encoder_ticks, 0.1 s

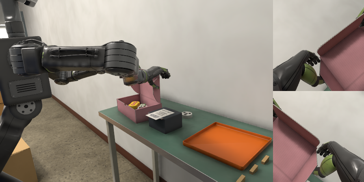R joints 89 47 -112 107 -15 -49 111, 619 -144 199, 68 15 -71, 69 16 70, 49, tips 20 15 124, 21 79 125, 4 80 125, -13 80 122, -27 82 109. L joints 44 40 -50 104 0 -38 56, 629 133 199, 67 -20 -71, -68 21 -70, 50, tips 20 -15 124, 21 -79 125, 4 -80 125, -12 -80 122, -27 -82 109. Torso joints 409. Base. Camera 28 -983 435, 45 85 -26, 87 -49 -8
3055,2580,779,3270,1872,1487,3307,49,20,15,124,21,79,125,4,80,125,-13,80,122,-27,82,109,2543,2502,1478,3233,2049,1617,2690,50,20,-15,124,21,-79,125,4,-80,125,-12,-80,122,-27,-82,109,409,0,0,2048

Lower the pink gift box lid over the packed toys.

3055,2578,779,3271,1873,1484,3306,50,19,15,124,21,79,125,5,80,125,-13,79,122,-27,82,109,2542,2501,1479,3235,2048,1615,2691,50,19,-15,124,21,-79,125,4,-80,125,-12,-80,122,-27,-82,109,409,0,0,2048
